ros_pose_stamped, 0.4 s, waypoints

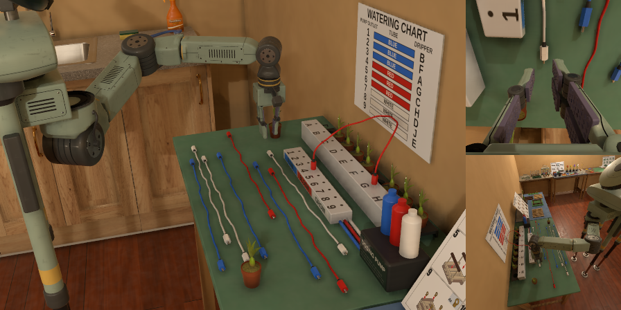R 793 98 86, 2 10 -99, -99 17 0, 24. Base. Camera 133 -1215 720, 34 83 -44, 91 -41 -6
pose: {position: {x: 0.7927, y: 0.0980, z: 0.0861}, orientation: {x: -0.644, y: 0.763, z: 0.035, w: 0.040}}
gripper: {position: 0.0236}
base: {forward: 0.0000, left: 0.0000, turn_left: 0.000}

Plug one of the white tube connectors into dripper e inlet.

pose: {position: {x: 0.7888, y: 0.0798, z: 0.0272}, orientation: {x: -0.644, y: 0.765, z: 0.011, w: 0.013}}
